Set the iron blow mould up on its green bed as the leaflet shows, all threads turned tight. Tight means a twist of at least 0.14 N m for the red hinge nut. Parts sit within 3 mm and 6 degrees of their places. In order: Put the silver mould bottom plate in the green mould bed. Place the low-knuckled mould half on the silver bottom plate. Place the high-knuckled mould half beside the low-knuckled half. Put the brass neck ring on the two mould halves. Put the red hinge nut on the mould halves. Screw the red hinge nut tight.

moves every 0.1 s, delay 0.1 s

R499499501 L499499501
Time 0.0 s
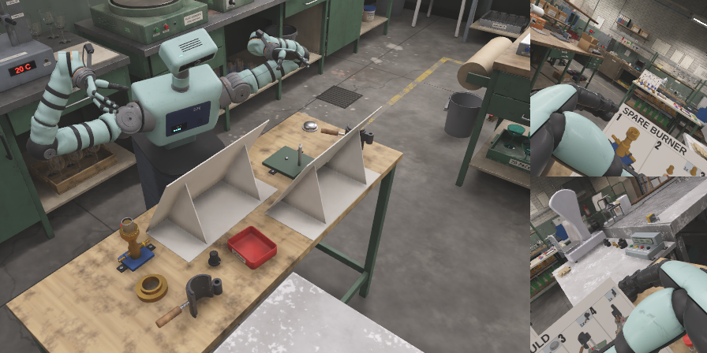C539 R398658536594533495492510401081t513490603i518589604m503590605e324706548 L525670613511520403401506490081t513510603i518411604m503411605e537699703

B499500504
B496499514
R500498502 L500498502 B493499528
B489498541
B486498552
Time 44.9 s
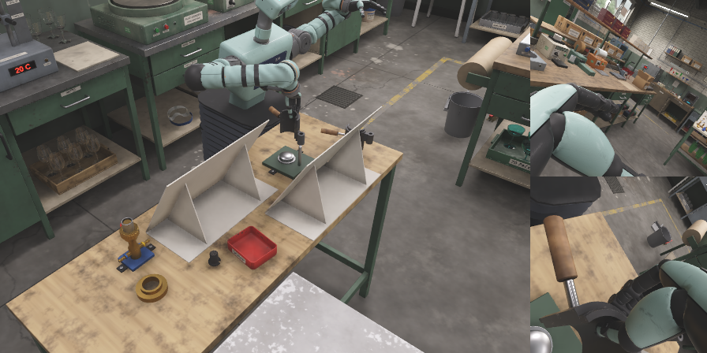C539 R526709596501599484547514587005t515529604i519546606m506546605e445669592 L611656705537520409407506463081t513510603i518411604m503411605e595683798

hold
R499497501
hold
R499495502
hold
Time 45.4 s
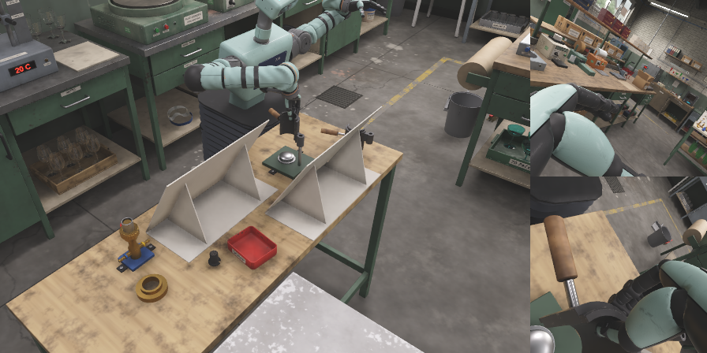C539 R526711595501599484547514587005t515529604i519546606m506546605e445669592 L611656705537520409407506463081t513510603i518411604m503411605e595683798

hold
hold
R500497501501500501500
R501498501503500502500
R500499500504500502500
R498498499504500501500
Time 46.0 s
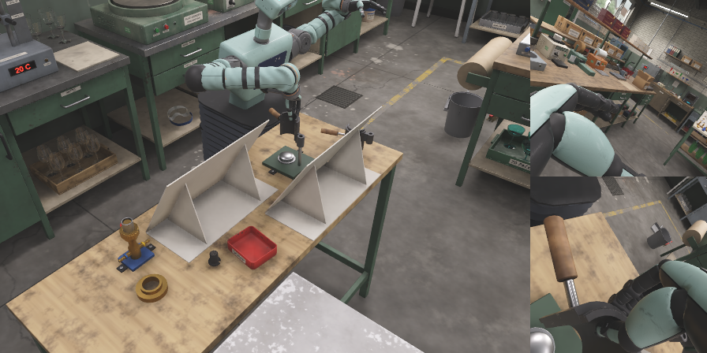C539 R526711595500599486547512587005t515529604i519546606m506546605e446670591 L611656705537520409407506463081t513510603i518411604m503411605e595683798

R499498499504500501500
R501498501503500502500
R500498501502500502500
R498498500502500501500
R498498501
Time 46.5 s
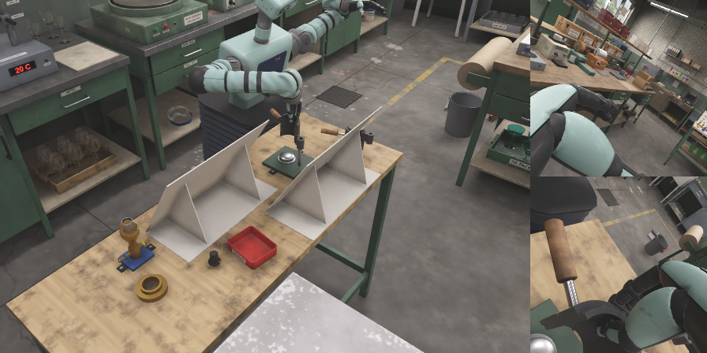C539 R526713595497600494547507588005t515529604i519546606m506546605e448671591 L611656705537520409407506463081t513510603i518411604m503411605e595683798

R500498502498500500500
R500498503496500499500
R499498503496500499500
hold
R499496502499500500500t505536478i496478488
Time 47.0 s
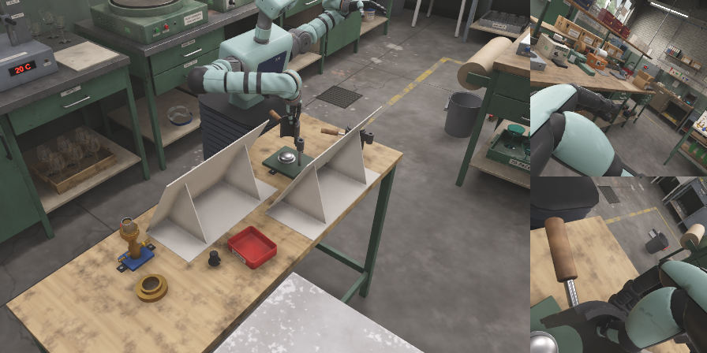C539 R526714595498600491547509588005t515529604i519546606m506546605e447671591 L611656705537520409407506463081t513510603i518411604m503411605e595683798

R499496502
hold
hold
R499497502499500500500
R499500503
R499501503
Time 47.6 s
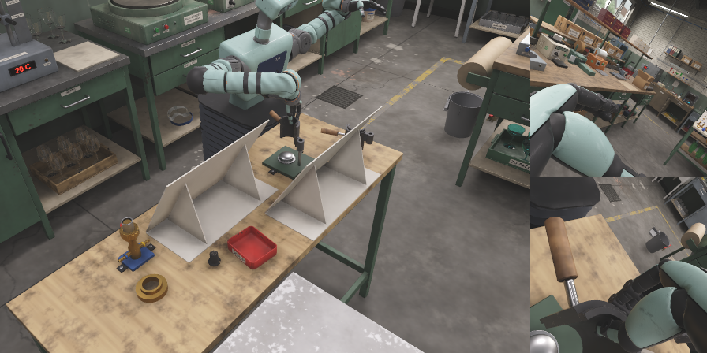C539 R526715595498600490547509588005t516529604i519546606m506546605e447671591 L611656705537520409407506463081t513510603i518411604m503411605e595683798

R499500502499501501500
R500500502
R500501502499501500500
R500501502
R499500502499501500500
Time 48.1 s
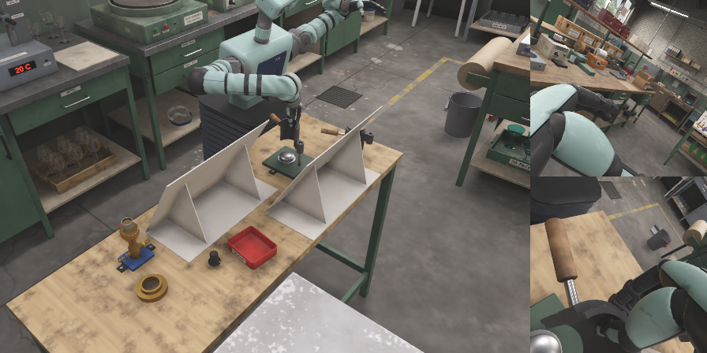C539 R526718595498599490548510587005t516529604i519546606m506546605e447672590 L611656705537520409407506463081t513510603i518411604m503411605e595683798

R499501502
R500501502500501500500
R500500502500502500500
R500500502
R500501502
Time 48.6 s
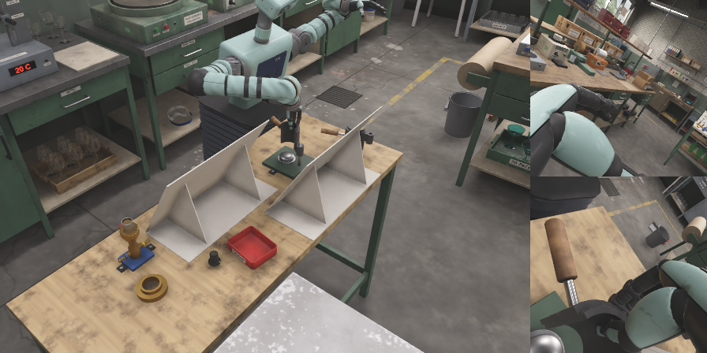C539 R527721595498599490550510586005t516529604i519546606m506546605e447673590 L611656705537520409407506463081t513510603i518411604m503411605e595683798

R500501502499501501500
R500501501
R499501501500501500500
R499501502
R499500502499501500500
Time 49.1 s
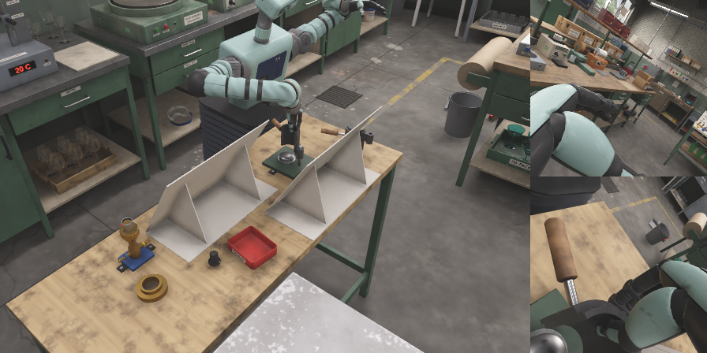C539 R527724596497599490551510585005t516529604i519546606m506546605e447673590 L611656705537520409407506463081t513510603i518411604m503411605e595683798

R500500501
R499501501
R499501501
R499501501
R499501501
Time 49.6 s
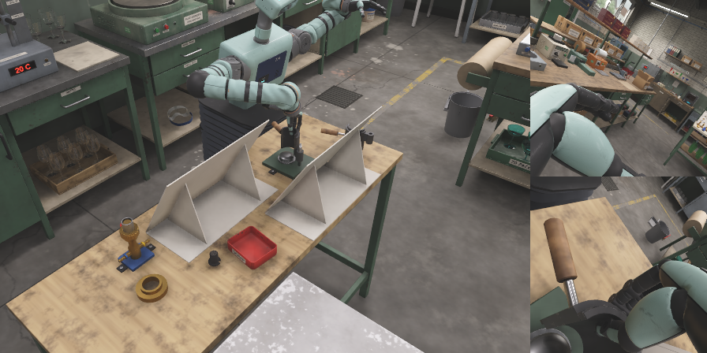C539 R527726596497599489552511585005t516529604i519546606m506546605e447674590 L611656705537520409407506463081t513510603i518411604m503411605e595683798

R499501501
R499500502
R498500502499499500500
R497500501498497500500
R496500501498495499500
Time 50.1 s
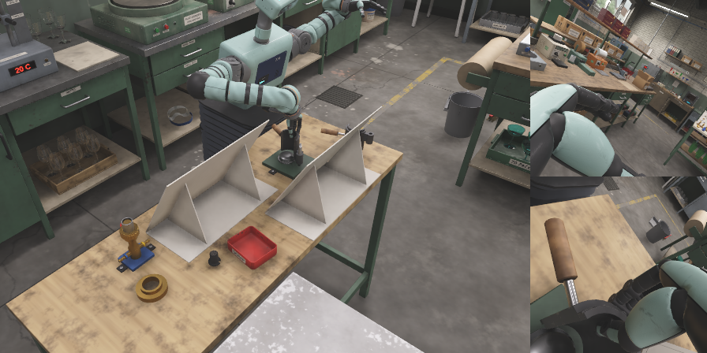C539 R527730596498599489551511585005t516529604i519546606m506546605e447675589 L611656705537520409407506463081t513510603i518411604m503411605e595683798

R496500501497495499500
R496500501497496500500
R497498501498497500500
Rt503536478
hold
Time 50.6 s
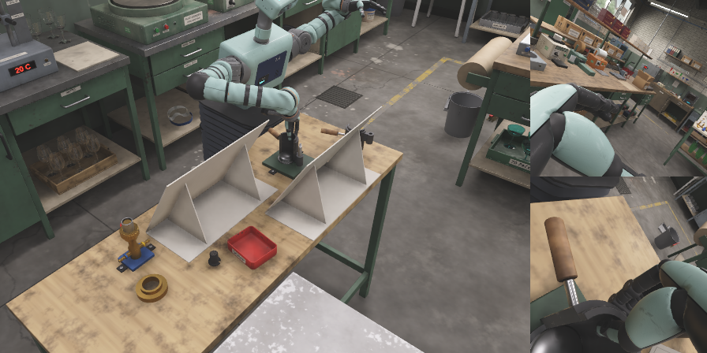C539 R526732595500599485544513589005t516529604i519546606m506546605e446675589 L611656705537520409407506463081t513510603i518411604m503411605e595683798

hold
hold
R498496501500499500500
R497496501499497500500
R496496501499496500500
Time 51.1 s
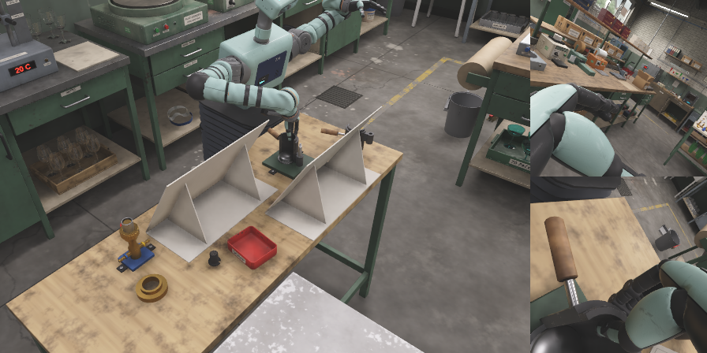C539 R525732595500599485543513589005t515529604i519546606m506546605e446675589 L611656705537520409407506463081t513510603i518411604m503411605e595683798

R497497501499496500500
R498498501
R499498501
R499497501
hold
hold
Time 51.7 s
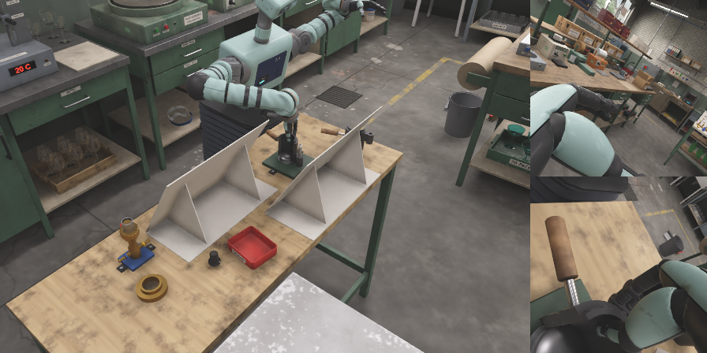C539 R524733595501599485539514591005t515529604i519546606m506546605e446676589 L611656706537520409407506463081t513510603i518411604m503411605e595683798

R499499501500500500500t501520492i498488495m499493497
R499499501500499500500t499500500i500499500m500499500
Rt500499500i500501500m500501500
Rt500499500i500502500m500502500
Rt500499499i500502499m500503499
Rt500499500i500503500m501503500
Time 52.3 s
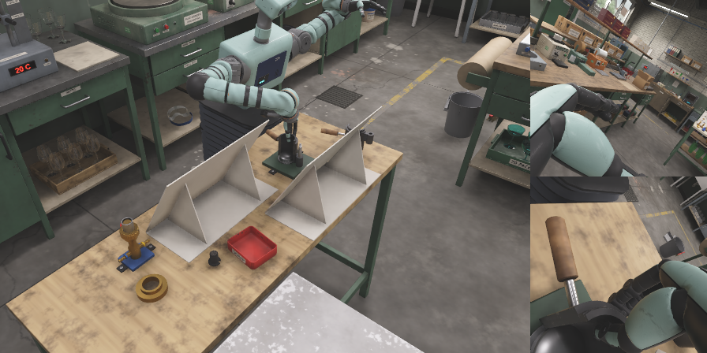C539 R524733595501599485538514591009t515526605i520548606m506547606e447676589 L611656706537520409407506463081t513510603i518411604m503411605e595683798

Rt499493499i500510499m500509500
Rt499490500i499514499m499513500
Rt498492500i499511500m498511500
Rt499496500i499505500m498506500
Rt499499500i499501500
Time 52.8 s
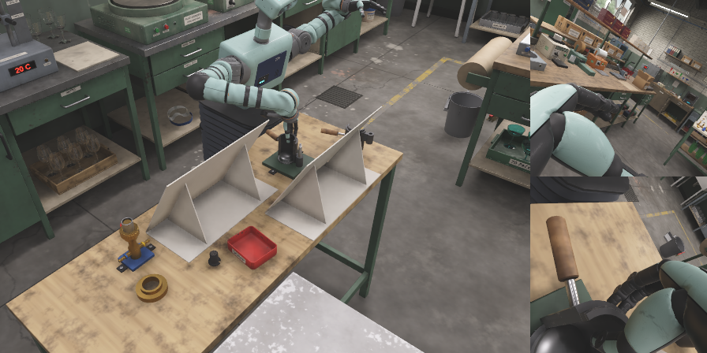C539 R524733595501599485538514591030t514518604i519561605m505560605e447676589 L611656706537520409407506463081t513510603i518411604m503411605e595683798

Ri499500500
R499499500
hold
R499499500
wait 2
R499492501
R499484501e501493502
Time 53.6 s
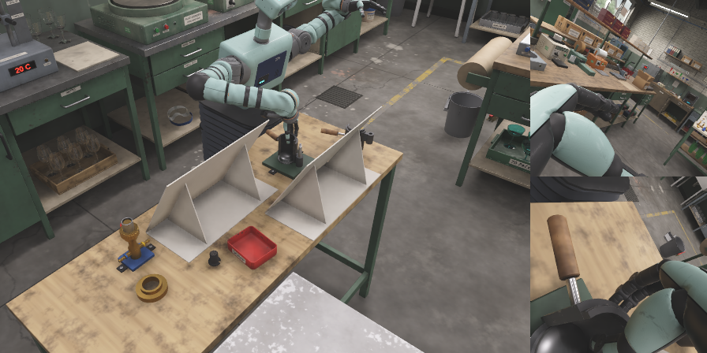C539 R524733595501599485538514591033t513517604i518562605m504562605e447676589 L611656706537520409407506463081t513510603i518411604m503411605e595683798

R499476501
R501471501500499500500
R510471504500493501500
R520475508499485503500
R533486511498478504500
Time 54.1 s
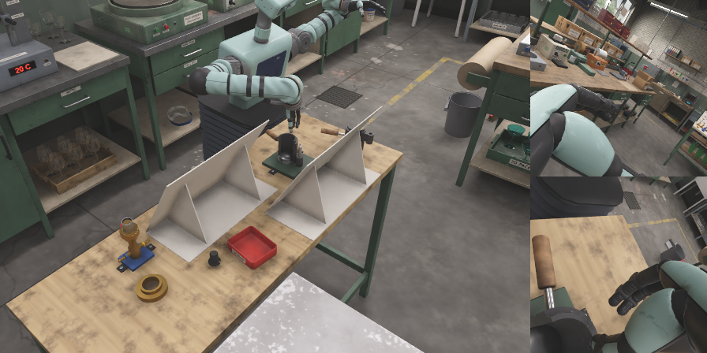C539 R527720596501599485531514594033t513517604i518562605m504562605e449672590 L611656706537520409407506463081t513510603i518411604m503411605e595682798

R543497515498472504500
R546503516498469503500
R544505515497469502500
R540505513497469501500
R536503511498468500500
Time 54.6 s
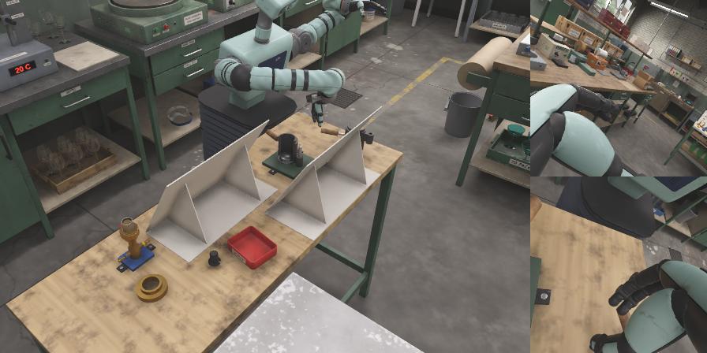C539 R552720603504598482475518595033t513517604i518562605m504562605e483669592 L612656706537520409407506463081t513510603i518411604m503411605e595682798

R532501509498468499500
R528499507498468499500
R525497505498468499500
R522496503499468499500
R518495502499468499500
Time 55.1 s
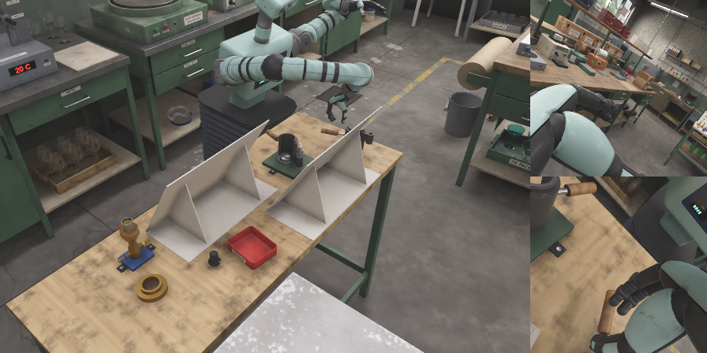C539 R568720607513598485429520567033t513517604i518562605m504562605e509668606 L611656706537520409407506463081t513510603i518411604m503411605e595682798

R515494501499469499500
R513492499499468499500
R511492499499468499500
R508492499500468500500
R507492498500468500500
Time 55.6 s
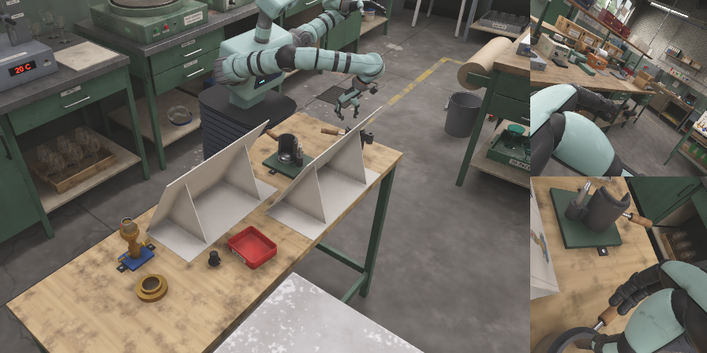C539 R578717608520598497402520508033t513517604i518562605m504562605e521665620 L611656706537520409407506463081t513510603i518411604m503411605e595682798

R505492497500469500500
R503493498500470500500
R501495498500472500500
R500496498500475500500
R499503499501480500500
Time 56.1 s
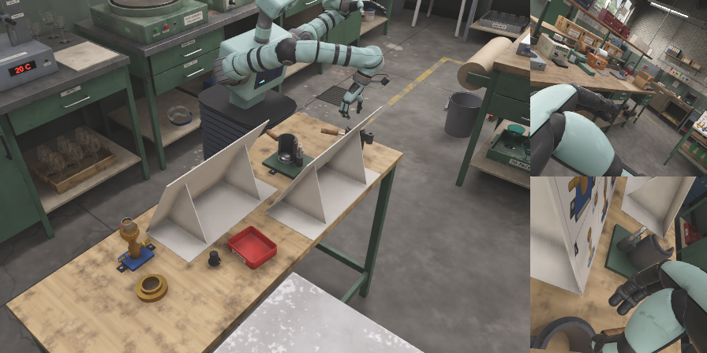C539 R581714607517598509414519453033t513517604i518562605m504562605e521661624 L611656706537520409407506463081t513510603i518411604m503411605e595682798

R499510499501486500500
R499513500500493499500
R498512500500498499500
R497506500
R498501500500500500500
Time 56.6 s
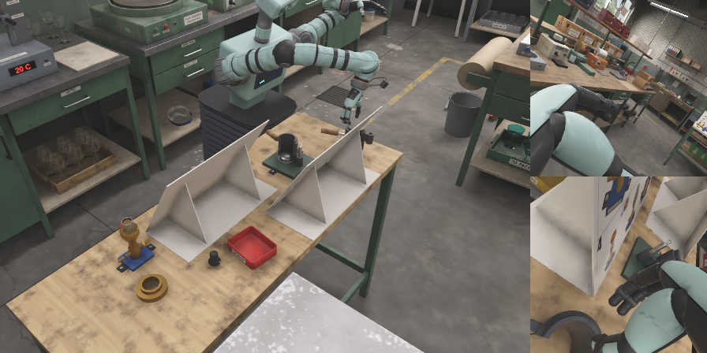C539 R581720607516598513424520438033t513517604i518562605m504562605e519661621 L611656706537520409407506463081t513510603i518411604m503411605e595682798

hold
hold
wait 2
R497499499
hold
hold
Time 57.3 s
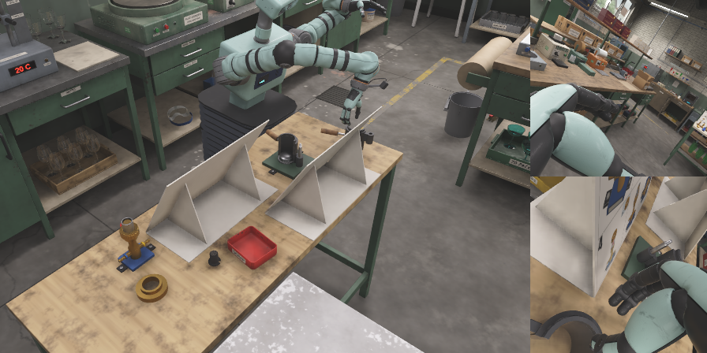C539 R581720607515598513424520438033t513517604i518562605m504562605e519662620 L611656706537520409407506463081t513510603i518411604m503411605e595682798

hold
R498506500
R498514500
R497520499
R497523499
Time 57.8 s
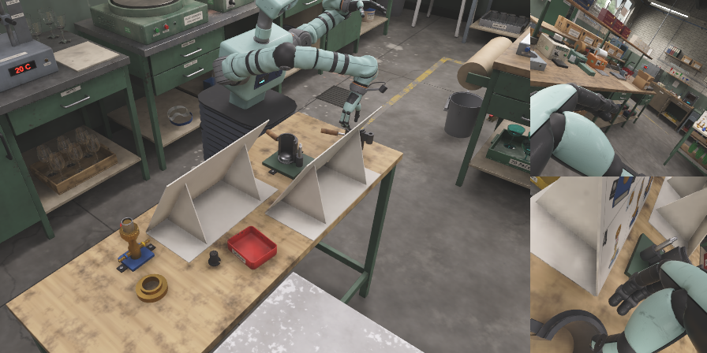C539 R581725606515598512424520438033t513517604i518562605m504562605e519663619 L611656706537520409407506463081t513510603i518411604m503411605e595682798

R498522500
R498518500
R498514500
R498510500
hold
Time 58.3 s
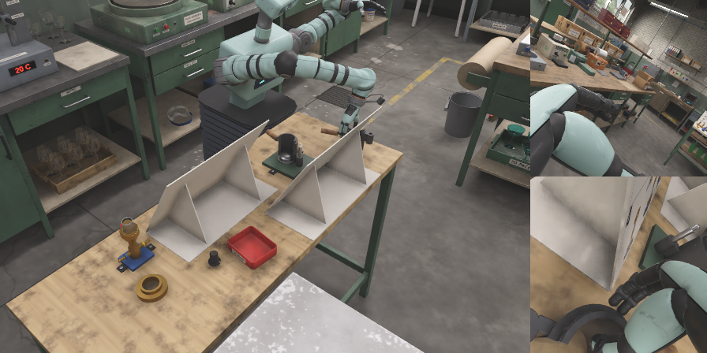C539 R581736606515598513424520438033t513517604i518562605m504562605e520669616 L611656706537520409407506463081t513510603i518411604m503411605e595682798

R498500500
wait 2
Rt500502500i500497500m500497500
Rt500505500i500495500m500495500
Ri500495500m500495500
Ri500495500m500495500
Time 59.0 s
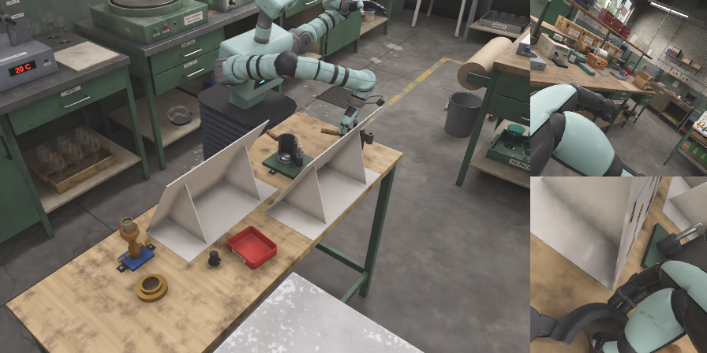C539 R581737606515598513424520438027t513519604i518558605m504558605e520670616 L611656706537520409407506463081t513510603i518411604m503411605e595682798

Rt500503500i500495500m500495500
Rt500503500i500495500m500495500
Rt499504500i500495500m500495500
Ri500495500m500495500
Rt500504500i500495500m500494500
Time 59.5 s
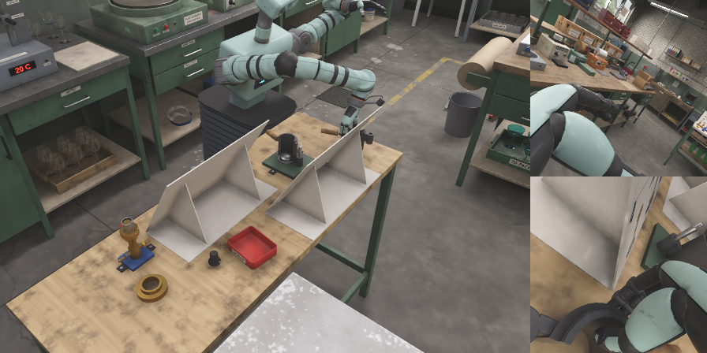C539 R581737606515598513424520438015t513524604i518551605m504551606e520670616 L611656706537520409407506463081t513510603i518411604m503411605e595682798

Rt500504500i500494500m500494500
Rt500504500i500494499m500499499
Rt500505498m500497498
Rt502520493i499487494m500492496
Rt504532484i498479489m500488494
R499498501t505535481i498476486m500487493
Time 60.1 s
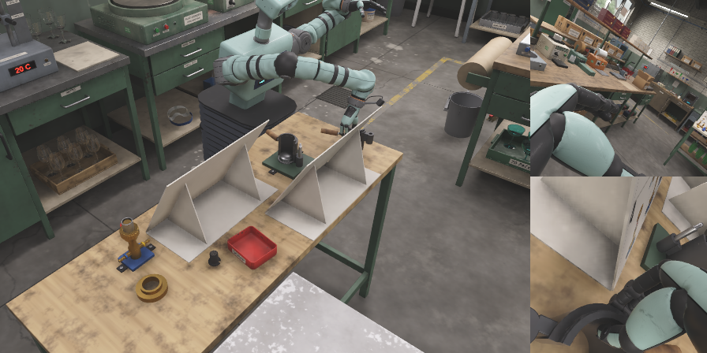C539 R581737606515598513424520438006t513528604i518546605m504547605e520670616 L611656706537520409407506463081t513510603i518411604m503411605e595682798

R499496501i498476486m501486493
R499493501
R498489500t505535480
R498486500
R497483500
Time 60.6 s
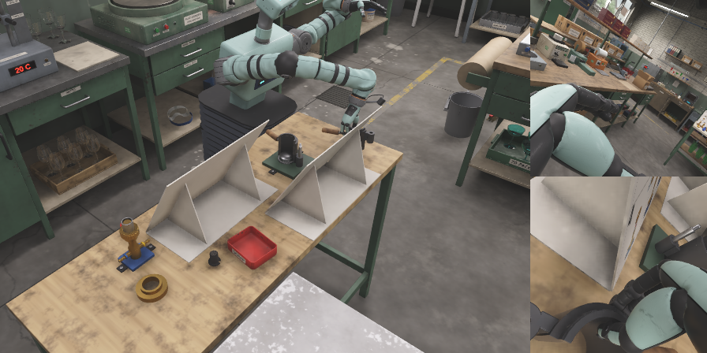C539 R581735606515598512424519438005t513528604i517546605m503546605e520669617 L612656706537520409407506463081t513510603i518411604m503411605e595683798

R497479500
R497479500
R498482501
R498489500
hold
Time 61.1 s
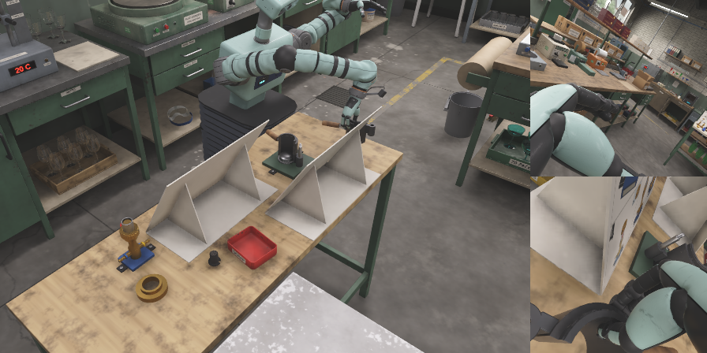C539 R581727606515598512424520438005t513528604i517546605m503546605e519665618 L611656706537520409407506463081t513510603i518411604m503411605e595682798

hold
hold
R495488499500499499500
R492481498
R486476496500498499500
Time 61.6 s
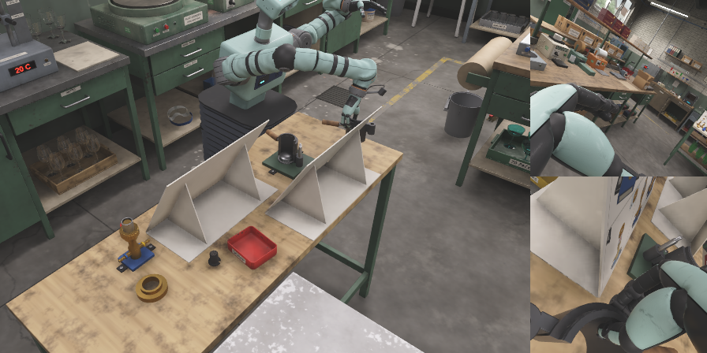C539 R580725606515598512424520438005t513528604i517546605m503546605e518664618 L612656706537520409407506463081t513510603i518411604m503411605e595682798

R480474493
R474472489501498500500
R468471486501497500500
R462471484
R458471482500498500500
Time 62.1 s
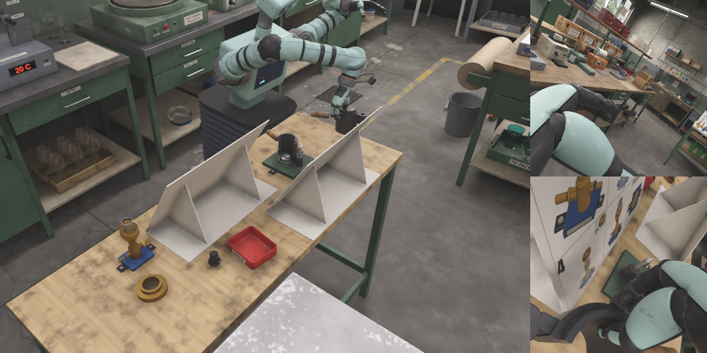C539 R567712600515598513427520434005t513528604i517546605m503546605e506653613 L612656706537520409407506463081t513510603i518411604m503411605e595682798

R455472481501497501500
R454475481501497501500
R453478480500498501500
R452482479500498501500
R452486479501497501500e456503487
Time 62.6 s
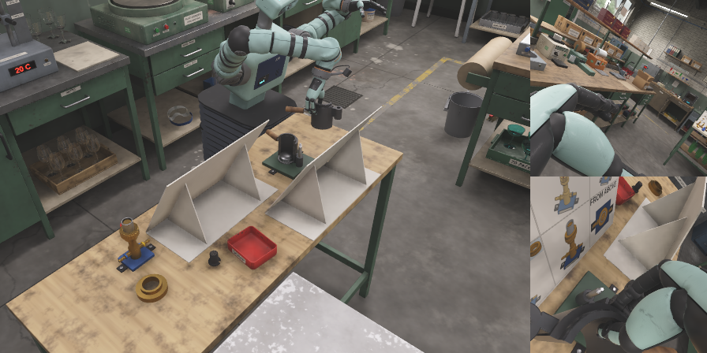C539 R543701589514598514430519431005t513528604i517546605m503546605e481644607 L611656706537520409407506463081t513510603i518411604m503411605e595683798

R452491479501497501500e456512484
R453500479500497501500e458516485
R456508481500498501500e461520486
R464516486501498501500
R473522490501498502500
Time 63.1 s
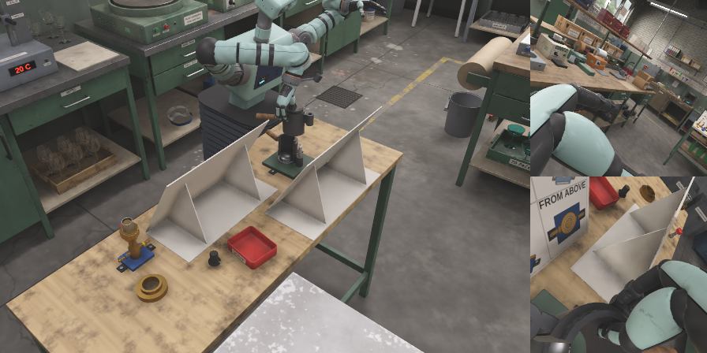C539 R518702578513598515434519427005t513528604i517546605m503546605e456651600 L611656705537520409407506463081t513510603i518411604m503411605e595683798

R484523494500498501500t503535481
R492521497
R495516500
R497510501
R498503502
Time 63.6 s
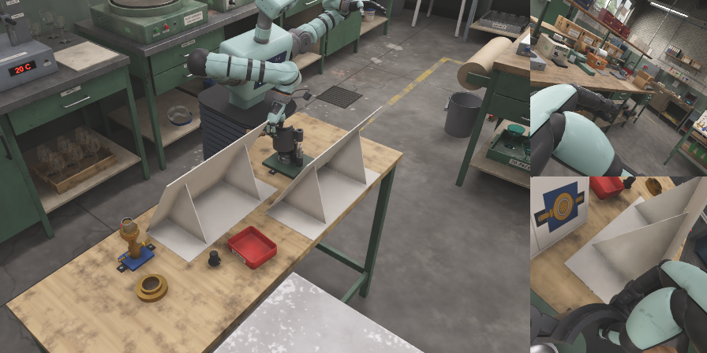C539 R511716576511598515435519426005t512528604i517546605m503546606e448658596 L611656705537520409407506463081t513510603i518411604m503411605e595683798

R499497502501500500500
R499495501
R499495501500500500500
hold
hold
